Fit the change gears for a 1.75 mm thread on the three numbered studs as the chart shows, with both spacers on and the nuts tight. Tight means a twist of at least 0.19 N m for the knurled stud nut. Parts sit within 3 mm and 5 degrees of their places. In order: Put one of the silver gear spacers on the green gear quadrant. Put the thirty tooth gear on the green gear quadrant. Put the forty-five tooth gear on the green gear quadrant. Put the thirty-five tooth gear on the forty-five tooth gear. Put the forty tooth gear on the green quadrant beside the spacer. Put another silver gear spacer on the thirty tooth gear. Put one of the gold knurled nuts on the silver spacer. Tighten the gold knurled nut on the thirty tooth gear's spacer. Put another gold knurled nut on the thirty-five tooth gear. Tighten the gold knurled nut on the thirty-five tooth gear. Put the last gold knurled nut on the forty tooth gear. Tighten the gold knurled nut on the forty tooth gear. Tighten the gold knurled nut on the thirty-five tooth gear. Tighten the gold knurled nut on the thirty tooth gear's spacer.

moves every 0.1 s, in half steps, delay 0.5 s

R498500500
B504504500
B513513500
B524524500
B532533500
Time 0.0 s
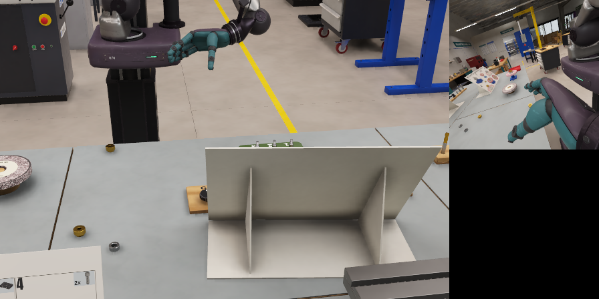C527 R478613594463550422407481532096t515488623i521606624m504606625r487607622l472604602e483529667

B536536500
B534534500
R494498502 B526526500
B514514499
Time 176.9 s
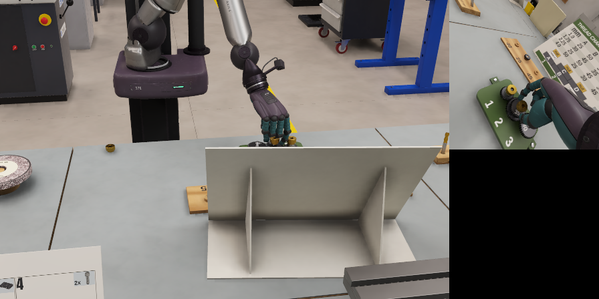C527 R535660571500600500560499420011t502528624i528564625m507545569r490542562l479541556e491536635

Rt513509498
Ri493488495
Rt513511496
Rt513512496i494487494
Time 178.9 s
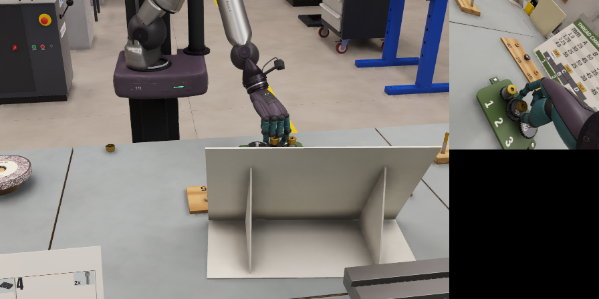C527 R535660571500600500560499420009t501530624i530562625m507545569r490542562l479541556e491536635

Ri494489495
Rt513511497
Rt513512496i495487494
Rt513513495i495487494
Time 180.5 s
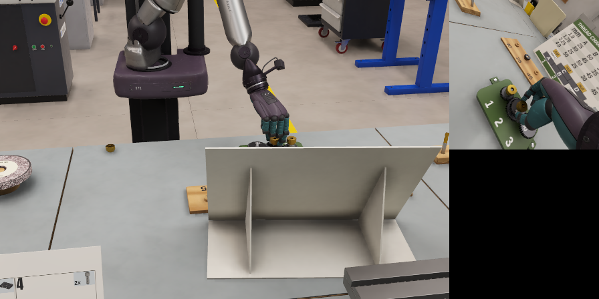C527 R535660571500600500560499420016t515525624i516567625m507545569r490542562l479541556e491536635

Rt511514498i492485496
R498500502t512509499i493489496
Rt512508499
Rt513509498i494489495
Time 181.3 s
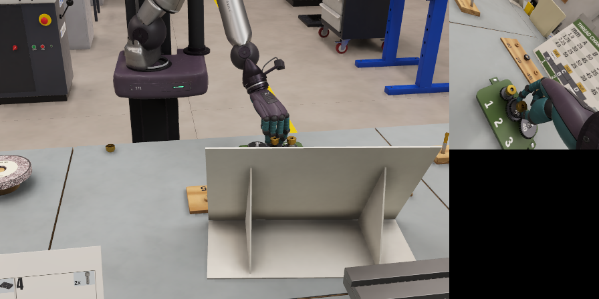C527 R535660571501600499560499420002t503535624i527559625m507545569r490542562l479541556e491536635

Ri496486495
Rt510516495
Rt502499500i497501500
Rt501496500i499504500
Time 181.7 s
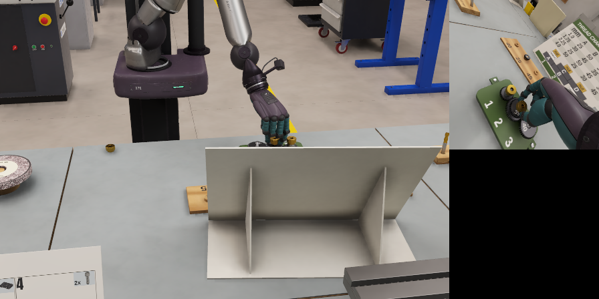C527 R535660571500600499560499420007t508531624i522562625m507545569r490542562l479541556e491536635

Rt500495500i500504500
Rt496497499i504503499
Rt490501500i510499500
Rt486505500i513495500
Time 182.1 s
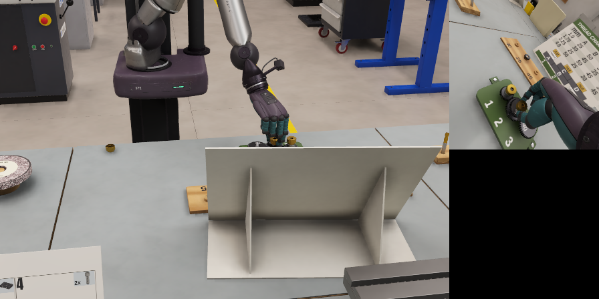C527 R534660571500600499560499420009t515530624i516563625m507545569r490542562l479541556e491536635

Rt487507500i512493500
Rt495509499i505492499
Rt504512499i497489498
Rt511515498i492485496
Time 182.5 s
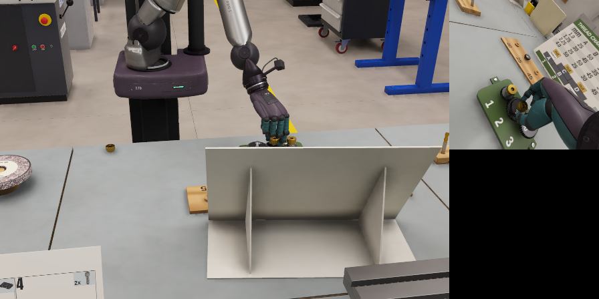C527 R535661571500600500560499420016t513525624i518567625m507545569r490542562l479541556e491536635

Rt513509499i493488496
hold
Rt513509498i494489495
Rt513510498
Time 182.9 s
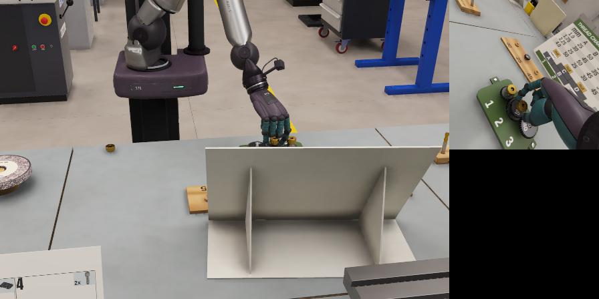C527 R535660571500600500560499420004t500533624i530559625m507545569r490542562l479541556e491536635

Rt513511497i493488495
Rt513512496i494487494
Rt513513495i494486494
Rt512514495i496486494
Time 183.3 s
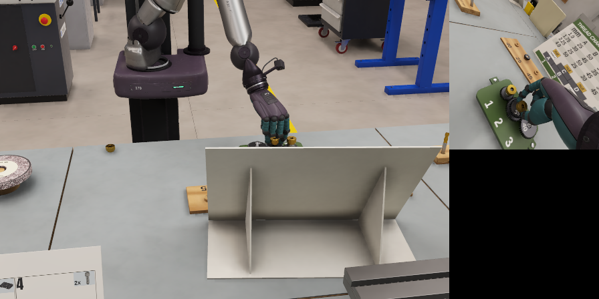C527 R535660571500600499560499420002t503534624i528559625m507545569r490542562l479541556e491536635

hold
Rt503499500i497500500
Rt501497500i498503500
Rt501495500i499504500
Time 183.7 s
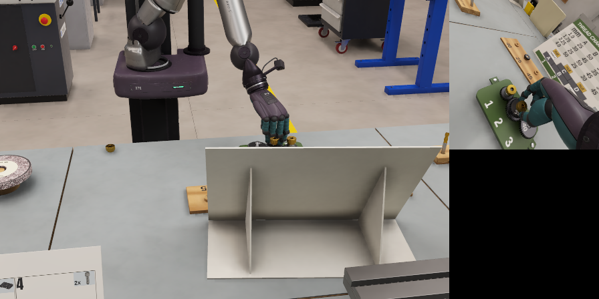C527 R535660571500600499560499420007t508531624i521562625m507545569r490542562l479541556e491536635

Rt498497499i502503499
Rt493499500i508501500
Rt487504500i512497500
Rt486507500i513494500
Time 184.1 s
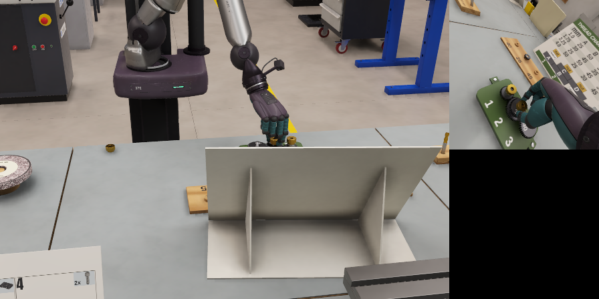C527 R534660571500600500560499420011t514529624i516564625m507545569r490542562l479541556e491536635

Rt492508499i508492499
Rt501510499i500490498
Rt509513499i494486497
Rt511514498i492485496
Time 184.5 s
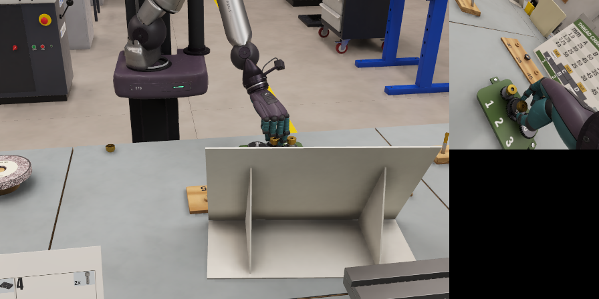C527 R535660571500600500560499420016t511525624i520567625m507545569r490542562l479541556e491536635

Rt512509499i493489496
Rt512509498
Rt513510498
Rt513511497i495488495
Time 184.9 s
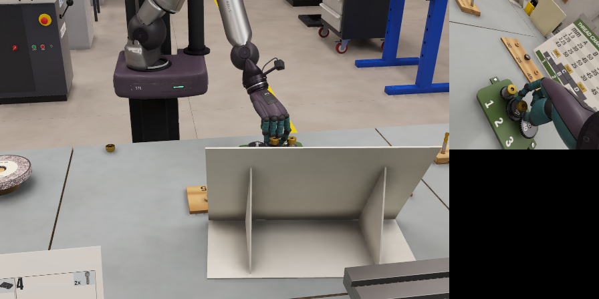C527 R535660571500600500560499420002t501534624i530559624m507545569r490542562l479541556e491536635

Rt513512496i494488495
Rt513513495i494487494
Ri495486494
Rt511515495i497485495
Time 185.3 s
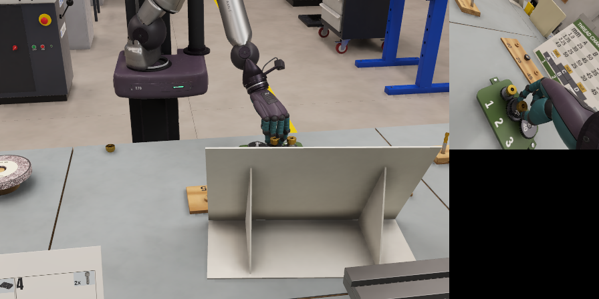C527 R535660571501600499560499420004t504533624i526559625m507545569r490542562l479541556e491536635

hold
Rt503498500i498502500
Rt500495499i498504499
Ri500504499
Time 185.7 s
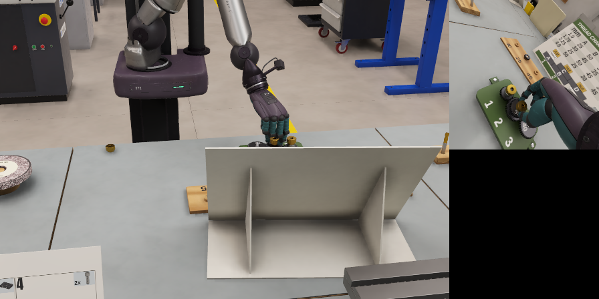C527 R534660571500600499560499420008t510530624i520563625m507545569r490542562l479541556e491536635

Rt495498500i505502500
Rt489502500i511499500
Rt485506500i513495500
Rt488508500i510492500
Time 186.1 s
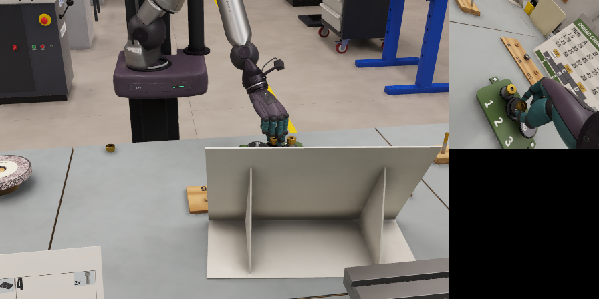C527 R534660571500600499560499420011t515528624i516564626m507545569r490542562l479541556e491536635

Rt497509500i503491499
Rt506512499i496488497
Rt512515498i493485496
Rt513509499i494488496
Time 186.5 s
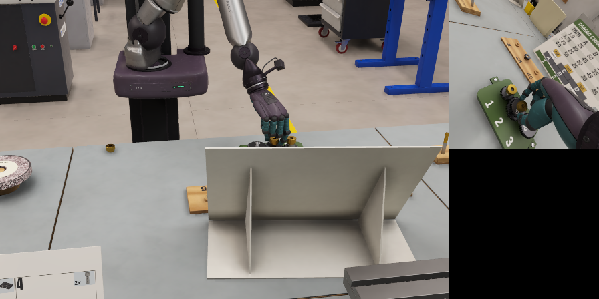C527 R535660571500600500560499420014t508526624i523567625m507545569r490542562l479541556e491536635

Ri494489496
Rt512509498i493489495
R498500502t512510497
Rt513511496i494488494
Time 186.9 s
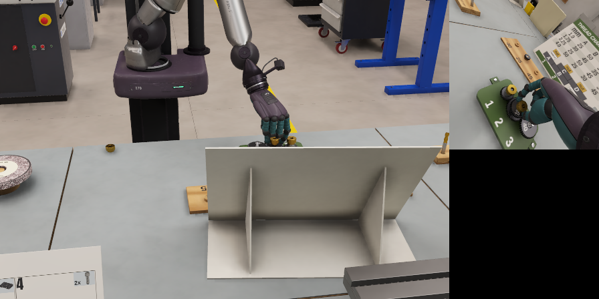C527 R535660571500600500560499420001t502535624i529558625m507545569r490542562l479541556e491536635

Rt513512495i494487494
Rt513513495i494487494
Rt512514495
Ri498485495
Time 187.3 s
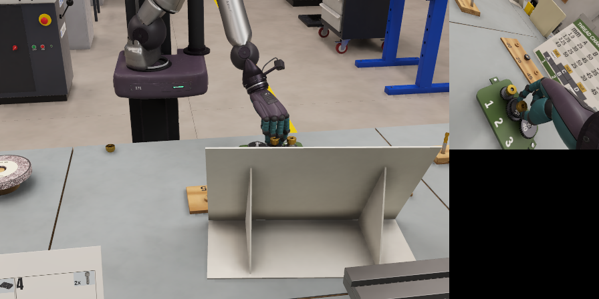C527 R535660571500600500560499420004t504533624i526560625m507545569r490542562l479541556e491536635

Rt503499500i497501500
Rt501497500i498504500
Rt500496500i499505500
Rt497497500i503503500
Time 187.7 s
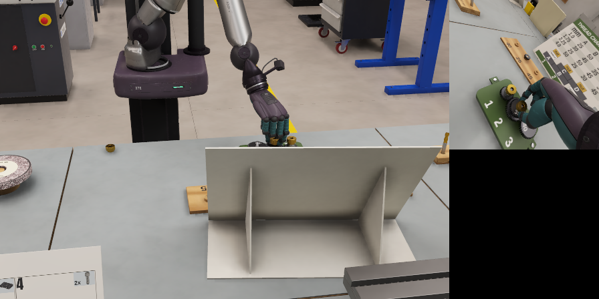C527 R534661571500600499560499420009t511530624i519563625m507545569r490542562l479541556e491537635

Rt491500500i509500500
Rt486504500i513495500
Rt487507500i513493500
Rt494508499i507492499
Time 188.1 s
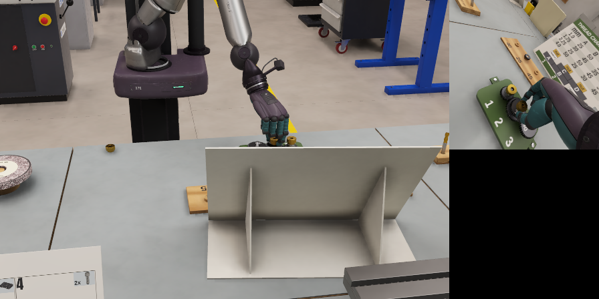C527 R535661571500600500560499420014t515527624i515566625m507545569r490542562l479541556e491537635

Rt503511499i499490498
Rt510514498i493486496
Rt511514498i492486495
Rt512509499i493489496
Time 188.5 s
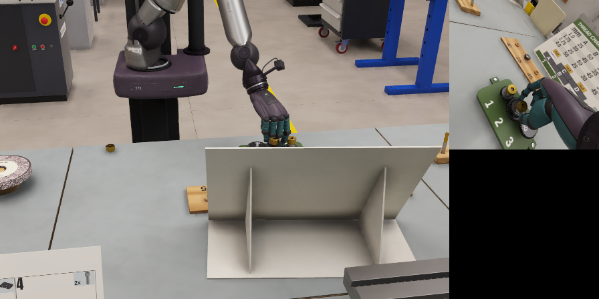C527 R535661571500600500560499420013t504527624i526565625m507545569r490542562l479541556e491536635

Rt513509499
Rt513509497i494489495
Rt513511497i494488495
Rt513512496
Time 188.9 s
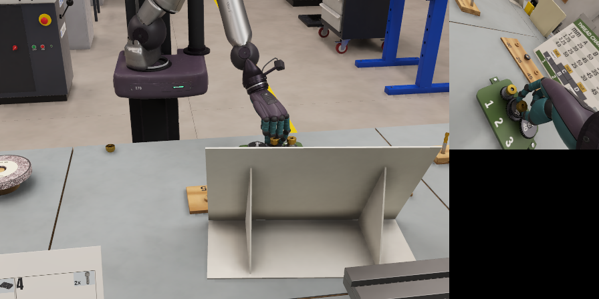C527 R535661571500600500560499420001t502535624i529558625m507545569r490542562l479541556e491536635

Rt512513495i495487494
Rt512514495i496486495
Rt511515495
Ri499485495
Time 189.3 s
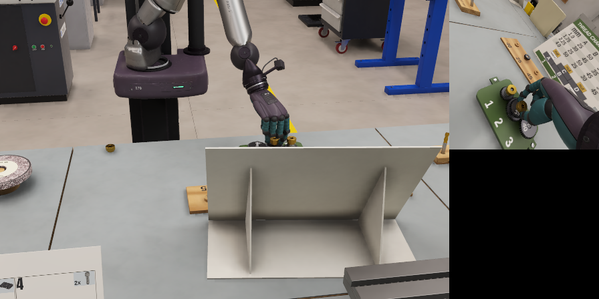C527 R535660571500600499560499420005t505533624i525560625m507545569r490542562l479541556e491536635

Rt502498500i498502500
Rt500495499i498505499
Rt498495499i501504499
Rt493498500i506502500
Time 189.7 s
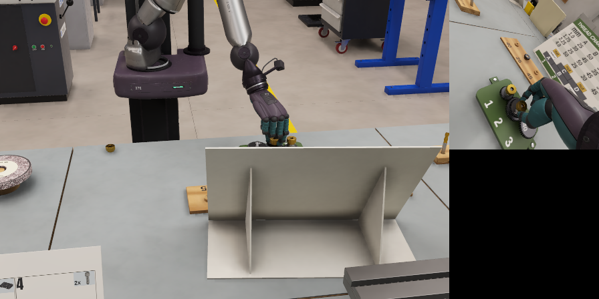C527 R534661571500600499560499420009t512530624i518563625m507545569r490542562l479541556e491537635

Rt488503500i512498500
Rt486507500i514494500
Rt490508500i509492500
Rt499510500i501490499
